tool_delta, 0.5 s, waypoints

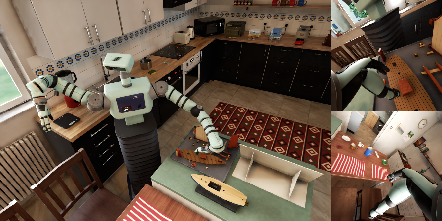R -657 623 802, 0 100 0, 28 0 -96, 81, tips 13 -10 103, 18 89 104, 3 90 105. L 181 1072 948, 11 94 31, 97 -4 -22, 52, tips 13 -7 105, 20 -71 105, 6 -72 105. Base. Camera 1164, -4 58 81, 100 7 0

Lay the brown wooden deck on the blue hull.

R500500500 L504502518491501525500t500500499i500500500m500500500 B500500500
